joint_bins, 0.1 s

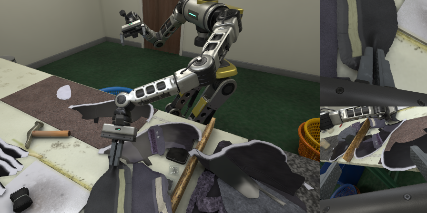R joints 26 30 -15 118 -86 72 -17, 407 -52 1024, 13 95 -29, 92 -23 -32, 110. L joints 64 44 -85 57 -153 67 99, 591 510 795, 34 68 -65, 90 -44 0, 5. Torso joints 383. Camera 567 938 1314, -24 -77 -59, -96 29 1

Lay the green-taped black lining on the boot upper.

128 128 128 128 128 128 128 255 132 140 129 145 130 124 117 16 128
